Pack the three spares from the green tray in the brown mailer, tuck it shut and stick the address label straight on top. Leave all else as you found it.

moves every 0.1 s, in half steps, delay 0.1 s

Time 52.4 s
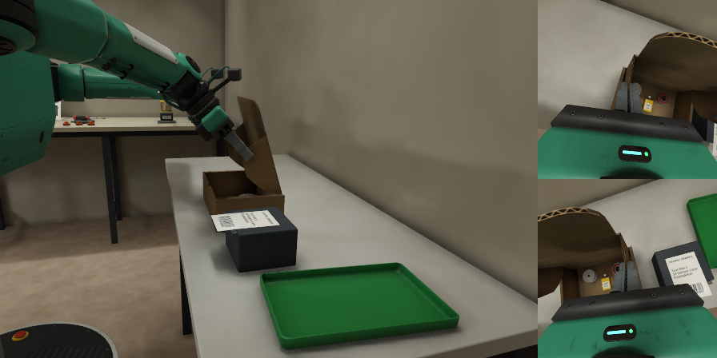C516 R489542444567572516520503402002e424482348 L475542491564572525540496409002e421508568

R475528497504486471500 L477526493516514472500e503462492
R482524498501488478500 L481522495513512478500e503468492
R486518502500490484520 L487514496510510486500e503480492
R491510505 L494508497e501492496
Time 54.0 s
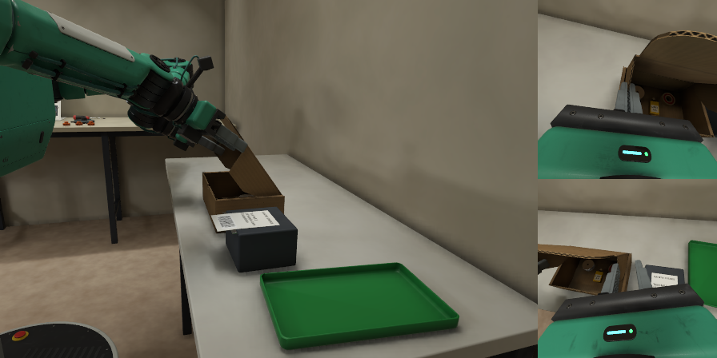C516 R487532433569559542557490419029e407480329 L470548490582551526531498405002e421500566

R521448507484464502506e502472514
R517450524482464502500e518478526
R513452539482464502504
R508454555484464504500
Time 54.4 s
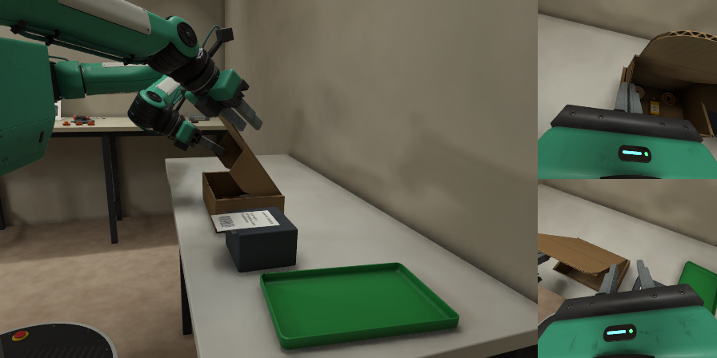C516 R492521434557565551576483437035e405473331 L470548490582551526531498405002e421500566

R503456568484466504504
R500458575484466502500
R496466577484464502503 L500500502500500502500
R490476578484464502500
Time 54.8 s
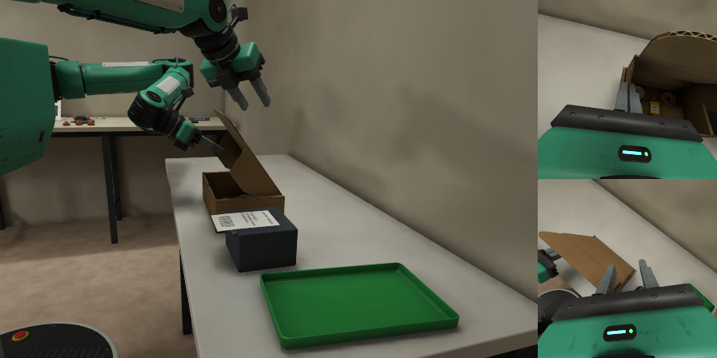C516 R493512447541573555590479461043e414470342 L470548490582551526531499405002e422500566

R486488577484464502503e545490575
R482500575484466502500e540492573
R476508574484466502503
R470520575484466502500
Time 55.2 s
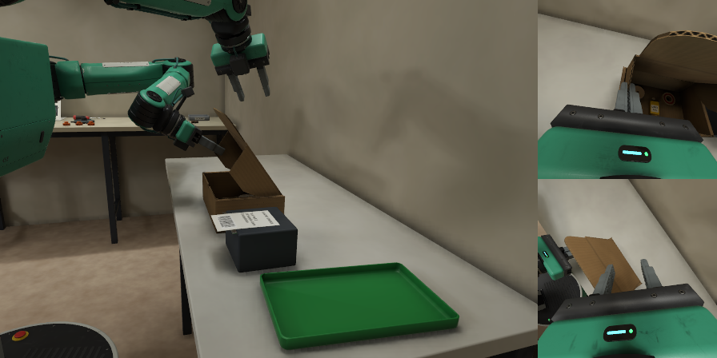C516 R491509463524580555597478489049e423468357 L470548490582551526531499405002e422500566

R468524573484466502500
R467528571484466502500
R470524565486470502503
R475520550488476502500
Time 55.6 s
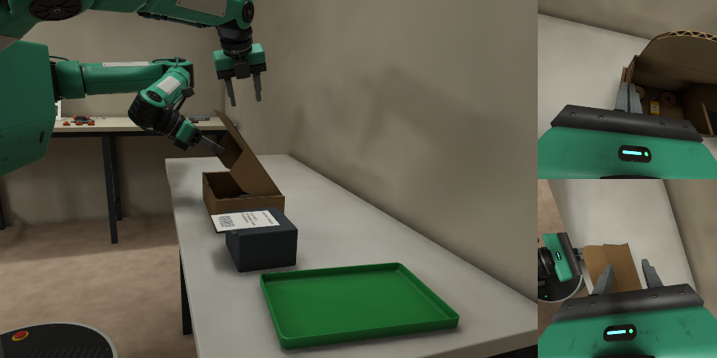C516 R484514479509586550597480517052e431469372 L470548490582551526531499405002e422500566

R482512533492484501500
R490506517496492501500
hold
hold
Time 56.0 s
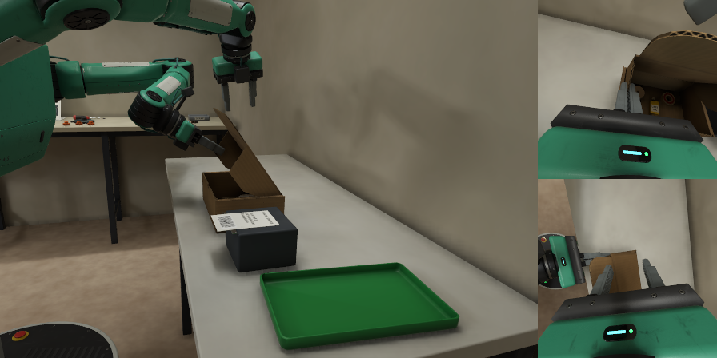C516 R481518487502589545594483530055e434470381 L470548490582551526531499405002e422500566

hold
hold
R485508490
R471518482500502500500e493498475
R463526481
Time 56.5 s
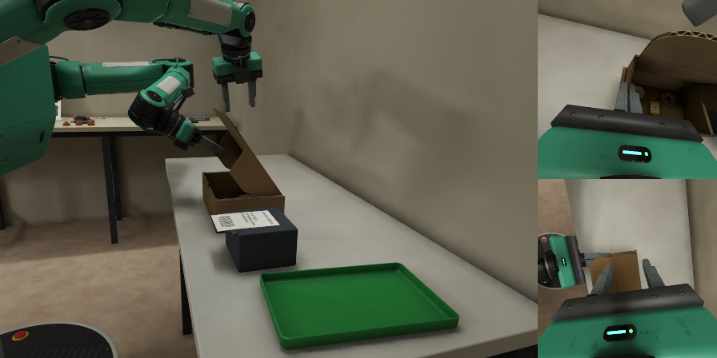C516 R480518487502589545594483531055e433470380 L470548490582551526531499405002e422500566

R462532485
R468540488
R477548491 L500498502
R485550494
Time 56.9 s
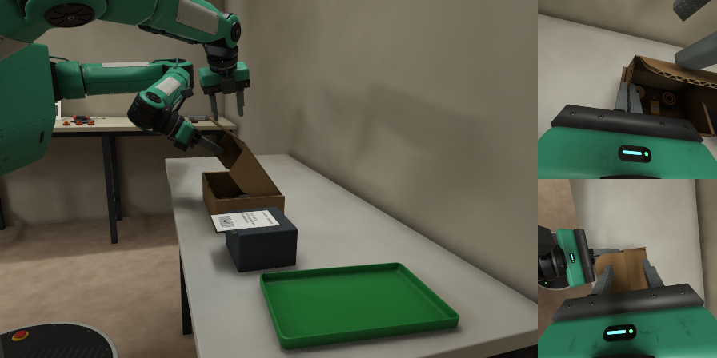C516 R473525483503589545594482529054e432471374 L469549490582551526531499405002e422500566

R494544497 L500496502500498502518
R498528498
hold
R500506500500500500500
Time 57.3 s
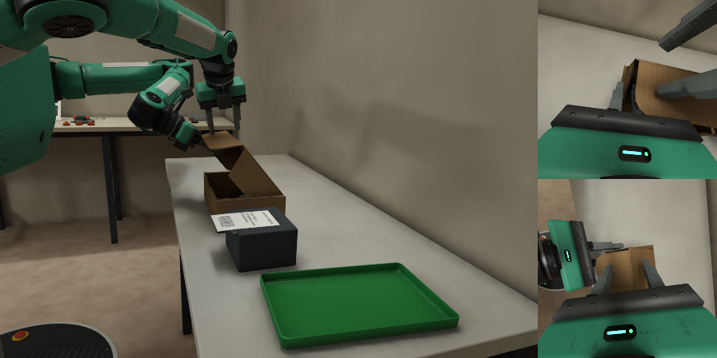C516 R472532483503589545594483529055e433474373 L469549490582551527531499405020e422500566

L498496500
L483486494500502500500e500476498
L468476490500508500500e496454499
L470476502498520500500e480458529
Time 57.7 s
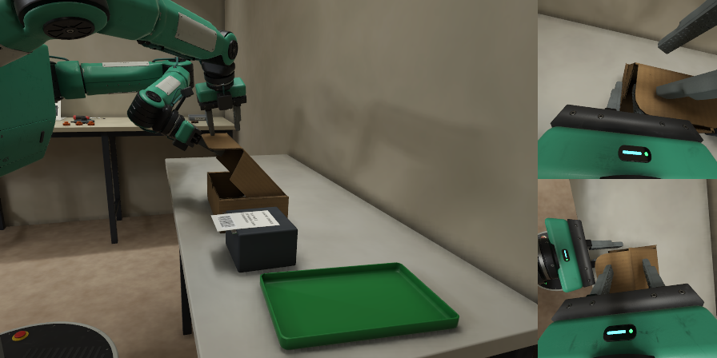C516 R472533483502589545594483529055e433474373 L468548489582551526531499405020e422498565

L481482521498532502497
L491488536500538502500
L495492539500540500500
L503498534500540500500
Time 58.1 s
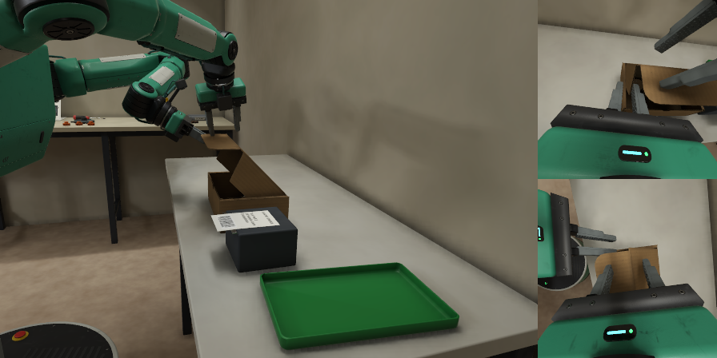C516 R471533483502589545594483529055e433474373 L464544493585552509511499401017e414491577

L514500530500538500495e434500580
L530506526500538500500e437500571
L541510521500540500500e447506554
L555518517500540500500e461508538
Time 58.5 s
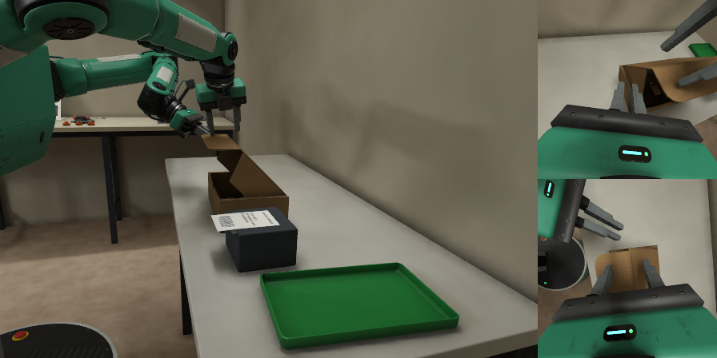C516 R471533483502589545594483529055e433474373 L467544499584552485482500402012e400491595

L564520513500540500497e477504521
L570522513500540500500e489496510
L572524510500540500500e505490493
L572524510500540502500e519478477
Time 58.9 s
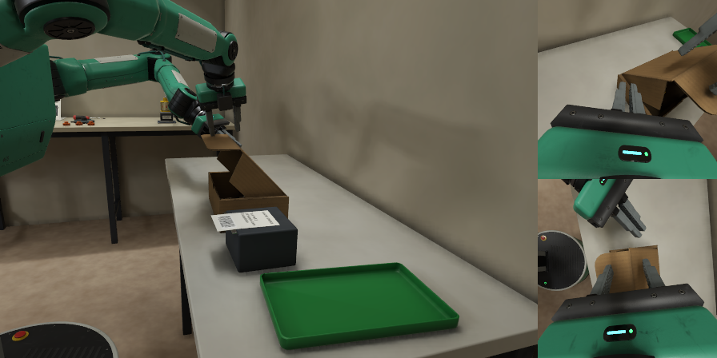C516 R472533483502589545594483529055e433474373 L481549503576552461454500411008e394492601

L570526507498540502492e537434446
L567522503498538498500e559392401
R498500498 L563518502499538496500e568400378
R498500498 L550518493500538498500e561460399
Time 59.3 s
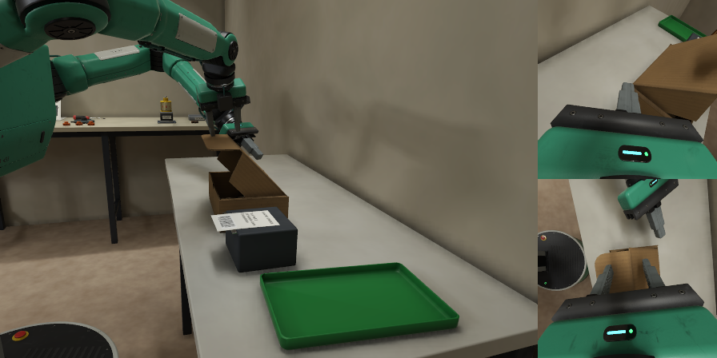C516 R472533483502589545594483529055e433474373 L496555505561552440430499428000e402479590

L534526483502540500500e553514430
L519534473502540502500e549540447
L507534465500538500500
L498536454500538500500
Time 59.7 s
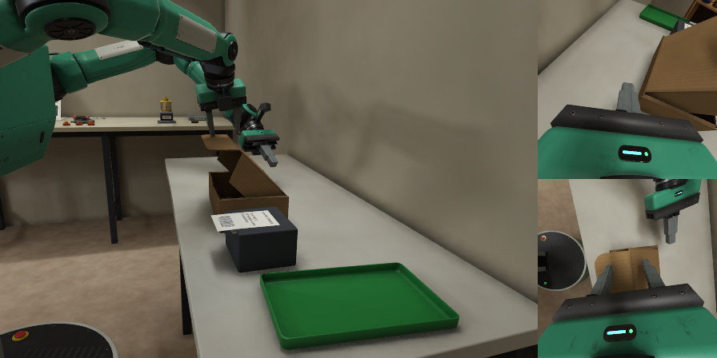C516 R472533483502589545594483529055e433474373 L505560502541553426413500451000e413476573

L493534448500538500500
L491532449500536500500
L488528455500532500500
L479518466500520500500
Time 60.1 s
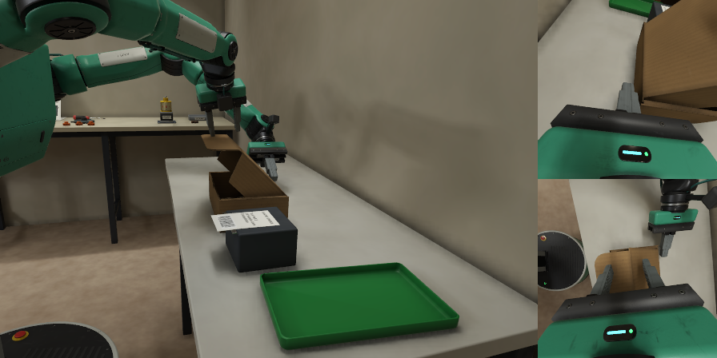C516 R472533483502589545594483529055e433474373 L505568492519553417402500478000e421486562

R498502498 L473506479500510498500
R498516498 L479500491
R498534500
R500546500501500494500
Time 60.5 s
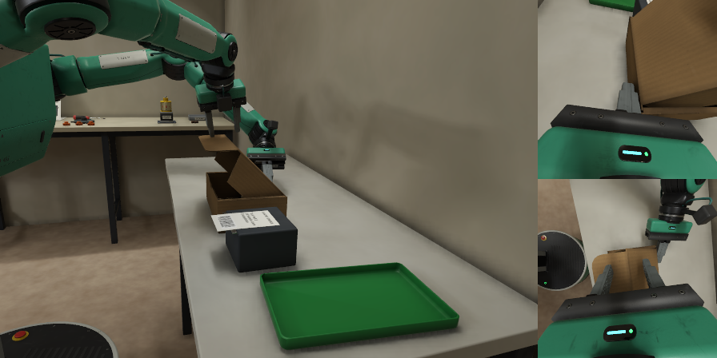C516 R471534483502589545594483530055e433474373 L501570488511553416401501488000e423488559

R502550502503500490500e504514499
R504550501504500487500e504514499
R504548501504500487500e504514499
R502546500
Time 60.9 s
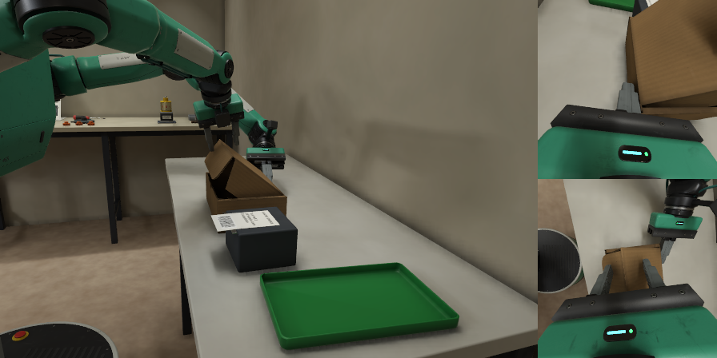C516 R471544483506588546593478529056e434477372 L501570488511553416401500488000e423488559

R500540500
R500524500
hold
hold
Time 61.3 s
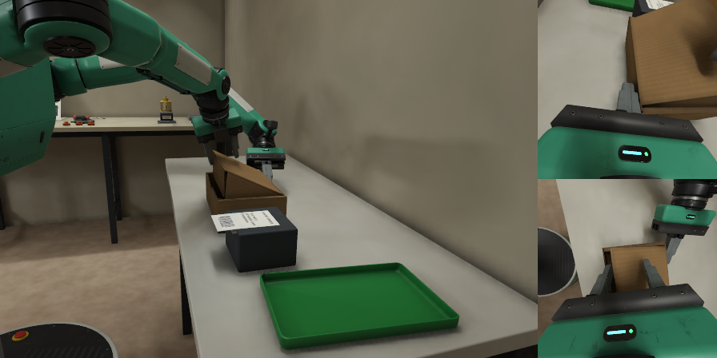C516 R471551483508588547593476529056e434480372 L501570488510553416401500488000e423488559

hold
R502514498501502494503
R501526496501504494505
R499528494
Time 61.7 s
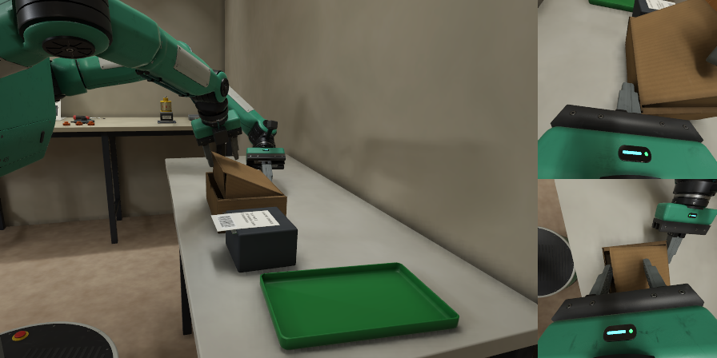C516 R471553482510588547592474528061e434480372 L501571488510553416401500488000e423488559

R493520495500502500505
R489514495499502506500
R487514496497500510506
R487514496496500513500
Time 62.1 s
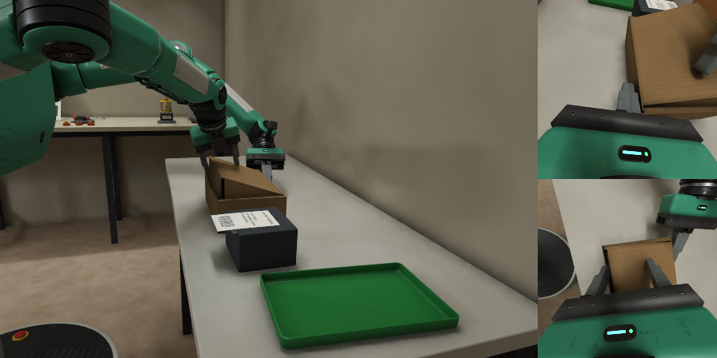C516 R470557482509588547593477527074e435481371 L501571487510553416401500488000e423488559

R486514498494500515508
R486514498496500513500
R486516498497500508503
R485518496
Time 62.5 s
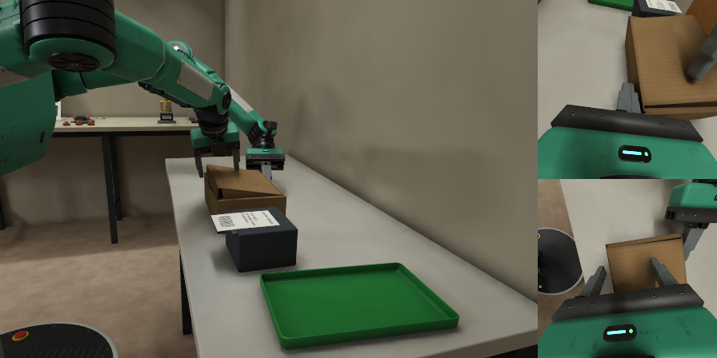C516 R468560481501590544595485528086e436484372 L501571487510553416401500488000e423488559

R488520498
R492520499
R494520499
hold
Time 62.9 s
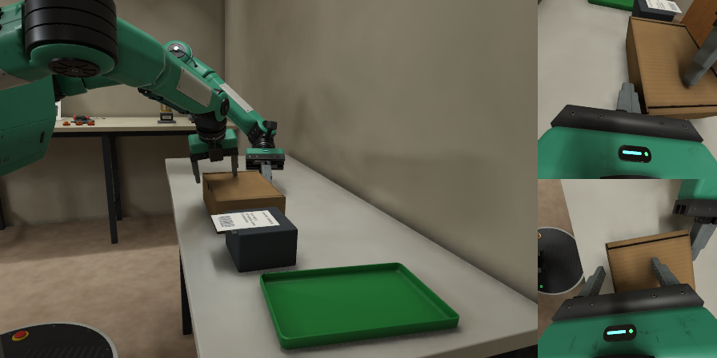C516 R466564481501590544595486528086e436486372 L501571487510553416401500488000e423488559

R496510499
R496510499499500504500
hold
R496506499 L498498500
R496488501 L501492504
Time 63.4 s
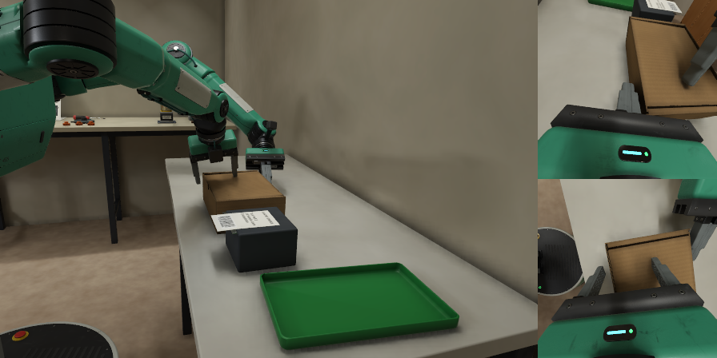C516 R466564481501589545595485527086e436486372 L501571487510553416401500488000e423488559

R496466501499502504497e499486506 L504482512
R494444501503508508500e493480493 L506472517
R492436497510514513497e489486479 L506468517500496500500
R490446487514520516500 L506470513500490502500
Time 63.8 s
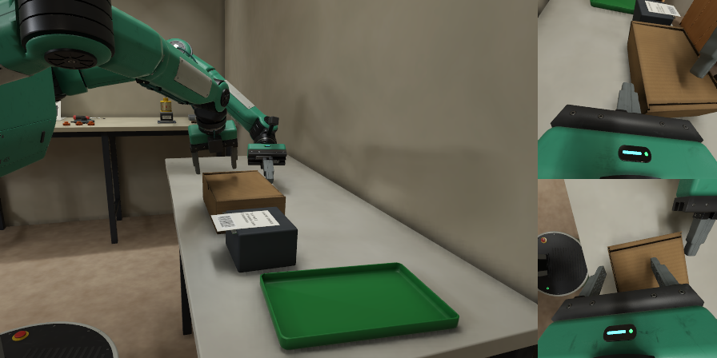C516 R466556481499589546597489524081e435483371 L502567490511553416401500488000e422486560

R489456479519526520497 L505472507500484500500
R486468472519526520500 L500478500500480500500
R483478464519526520497 L498480498500480500500
R483486462519526520500 L497482496502480500500
